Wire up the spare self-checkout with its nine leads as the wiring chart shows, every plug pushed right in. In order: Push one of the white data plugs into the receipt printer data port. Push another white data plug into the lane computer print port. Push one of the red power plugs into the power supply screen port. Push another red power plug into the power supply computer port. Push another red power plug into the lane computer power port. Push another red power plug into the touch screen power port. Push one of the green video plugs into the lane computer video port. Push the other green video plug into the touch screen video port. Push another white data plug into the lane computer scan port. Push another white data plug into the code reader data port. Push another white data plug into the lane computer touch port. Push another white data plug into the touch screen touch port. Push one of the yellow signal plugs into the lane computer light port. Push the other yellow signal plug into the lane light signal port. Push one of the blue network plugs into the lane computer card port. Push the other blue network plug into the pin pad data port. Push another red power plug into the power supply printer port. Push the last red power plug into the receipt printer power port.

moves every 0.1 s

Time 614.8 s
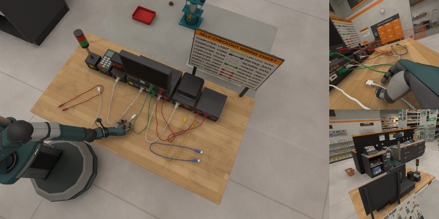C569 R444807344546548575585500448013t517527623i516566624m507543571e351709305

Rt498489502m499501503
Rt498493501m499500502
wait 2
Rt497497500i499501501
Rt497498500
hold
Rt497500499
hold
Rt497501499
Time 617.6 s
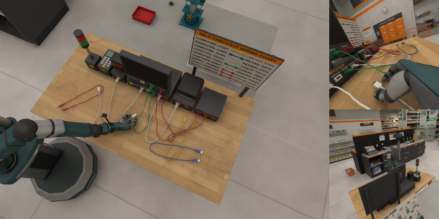C569 R451806352544548576587500450018t516523625i516569626m506543575e353713308

Rt499508499i500494500
Rt499507499i500494499
Rt499506500i500494500
Ri500494500
Rt499504500i500495500
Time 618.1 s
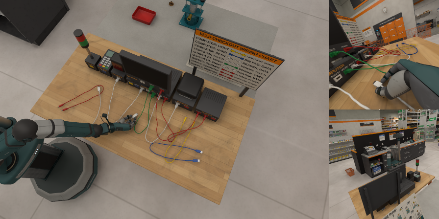C569 R451806352544548576587500450005t516533625i516563626m506543575e353713308

Rt499506499i500495499
Rt499506498i501493498m500500499
Rt499510497i501489497m500500497
hold
Rt499508497i501491497m500500497
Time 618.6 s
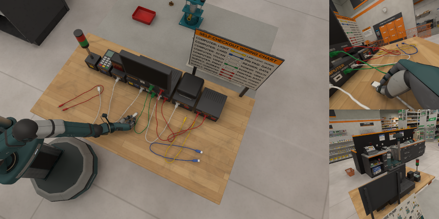C569 R451806352544548576587500450000t517536624i516558625m506543572e353713308

Rt499509497i501490497m500500497
Rt500510496i502489496m500500497
Rt500511496i502488496m500500497
Rt500512496m500500497
Ri501491497m500500497
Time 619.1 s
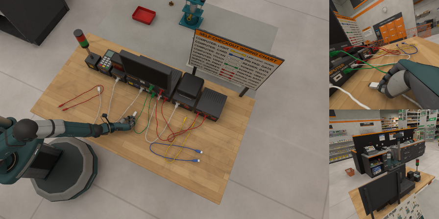C569 R451807352544548576587500450000t517540623i517554624m507543568e353713308

Ri501492497m500500497
R500497500t499503500i500497499m500501498
R500489500m500501500
R502481505m500500502
R506477512499498500500t500503499i501497499m500500501
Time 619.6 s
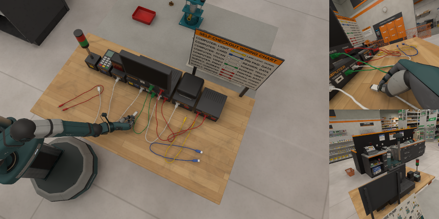C569 R452803353543549576587500450000t516542623i517553624m507544566e352711308

R512480523498497500500t500505498i501495498
R518487532498496501500t499501501i500500502m500500508
R521491537498495501500
R521493538498495501500t499502501i500498501
R520495535498496501500t500505499i501493498m500500501
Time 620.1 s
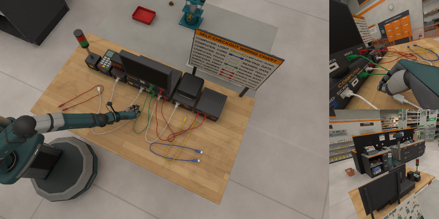C569 R460796369537552577590500457000t515541625i516554626m507544574e352715313

R516497527499497501500t501511496i502487495m500500497
R509499514499498500500t502517493i503482492
Ri503483493m500500497
Rm500500497
R499500499t502514495i502486495m500500497
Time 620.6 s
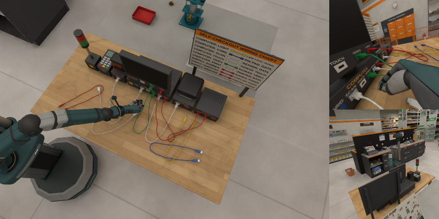C569 R464795376534553577592500460000t515543624i516552626m507544570e354719315

R493499495t502512496i503487495m500500497
R485498489501501500500t502513495i502486494m500500497
R475497481503502499500t502515495i500485494m500500497
R466497475503502499500t502517495m500500497
R460498473502502499500m500500497
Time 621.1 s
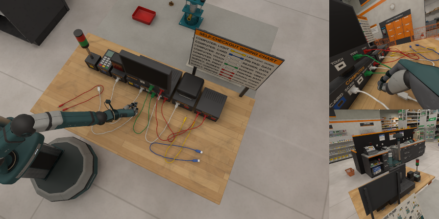C569 R455794369536551578591500458000t515543625i522550625m507544566e350711312

R456498473500501500500t500501500i494500500m500501499
R453500474497500501500t502498500i494504501m500500503
R450501474495499502500t503496500m500499506
R449502474495499503500i499503501m500499507
R449502475495499503500t505500500i500501500m500500505
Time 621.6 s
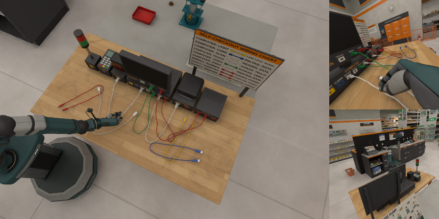C569 R431794355536555576590500457000t509543623i518549625m507543570e339696306

R449502475494499503500t505502500i501500500
R449502475494498503500t505503499i501499499m499500500
R453503477495499503500m500500498
R459505480495499503500i500499500m500500497
R472513486
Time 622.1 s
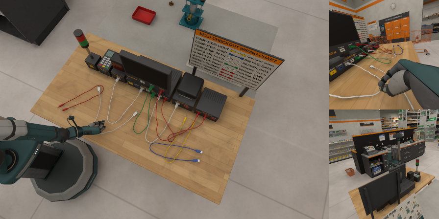C569 R407796342532563571591500459000t510544623i519549625m506544570e327686300

R485521491t504501500m500500498
R495524496i501500500
R498522497t504501500
R499513498500500500500t503500500i500502501m500500501
Rt503499500i499504501m500500502
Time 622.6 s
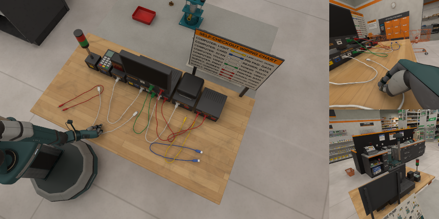C569 R403805339532564570591500458000t511543623i520549625m506544569e333691302

Rt502499500i500502501m500500503
Rt502504498i501496498m500500501
R501503499t502509496i502490496m500500497
R506502495500502501500i502490496m500500497
R513502488500503501500m500500497
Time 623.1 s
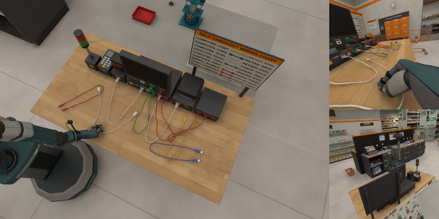C569 R403805338533564570591500458000t513543622i522546624m506544568e334691302

R519502482500505500500t500507497i499498499m500500497
R523502479500506500500t500502499i498503501m500500497
R525502478499506500500t500506497i499499499m500500497
R526502478499506500500t500509496i500496498m500501498
R526502478500506500500t500509496m500501498
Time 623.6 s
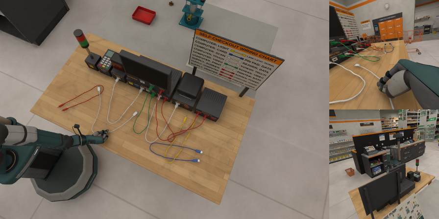C569 R414806329539564566586500450000t513543622i523546624m506544564e337693298

R527502478500506500500t501511497i500494497
R527501479499505500500t501511497i498495497
R528501479499505500500t502512498
R528501479500505500500i497496498
R528502479500505500500
